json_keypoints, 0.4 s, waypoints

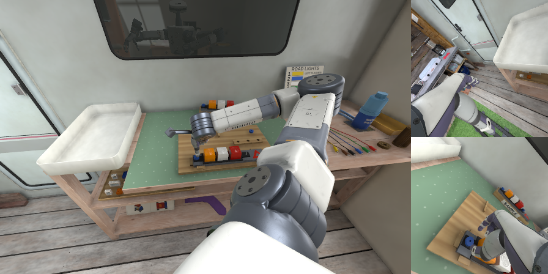R 384 -478 84, 1 -1 -100, 62 -78 1, 23, tips 15 21 124, 15 73 125, 6 44 74, -10 40 66, -21 40 60. L 625 2 258, 0 0 -100, -100 0 0, 96, tips 15 12 123, 21 -106 124, 4 -106 125, -13 -107 122, -28 -104 102. Base. Head -59 39. Camera 95 -73 553, 40 -67 -63, -86 -52 0
{"right": {"points": [382.6, -476.9, 204.4, 370.2, -461.3, 84.2, 396.9, -494.7, 84.7], "thumb": [15.0, 20.5, 124.5], "index": [14.8, 72.9, 125.3], "middle": [6.4, 43.7, 74.0], "ring": [-9.6, 40.2, 65.5], "little": [-21.0, 39.6, 59.5]}, "left": {"points": [625.1, 2.3, 377.8, 567.1, 2.2, 257.8, 683.1, 2.3, 257.8], "thumb": [15.1, 12.0, 123.1], "index": [21.1, -105.7, 124.2], "middle": [4.0, -106.2, 125.3], "ring": [-12.5, -106.9, 121.6], "little": [-28.1, -104.4, 102.2]}, "base": [0.0, 0.0, 0.000], "head": [-1.026, 0.675]}

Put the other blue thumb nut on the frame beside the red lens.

{"right": {"points": [355.2, -542.4, 229.9, 342.0, -526.7, 109.7, 369.7, -559.3, 110.1], "thumb": [15.0, 20.9, 124.8], "index": [14.6, 73.0, 125.2], "middle": [6.4, 43.6, 73.5], "ring": [-9.7, 40.3, 66.3], "little": [-20.8, 39.7, 59.6]}, "left": {"points": [625.0, 2.2, 377.9, 567.0, 2.2, 257.9, 683.0, 2.2, 257.9]}, "base": [0.0, 0.1, 0.000]}
